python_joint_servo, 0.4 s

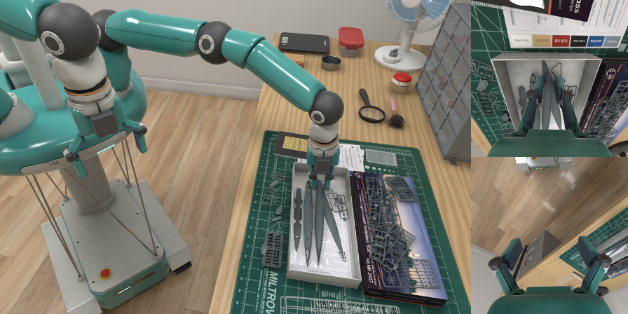R joints -33 46 75 -18 72 40, 505 39 989, 0 0 -100, 0 100 0, 96. L joints 24 68 35 -25 64 -60, 633 480 774, 7 12 -99, 69 71 13, 20. Torso joints 515. Camera 978 -24 1402, -60 41 -69, 57 82 0
right.servo_j([-0.573, 0.795, 1.302, -0.307, 1.255, 0.701])
right.gripper.move(0.096)
left.servo_j([0.422, 1.194, 0.603, -0.439, 1.114, -1.052])
left.gripper.move(0.020)
torso.move(0.515)

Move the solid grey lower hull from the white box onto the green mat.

left.servo_j([0.420, 1.176, 0.654, -0.448, 1.087, -1.034])
left.gripper.move(0.001)
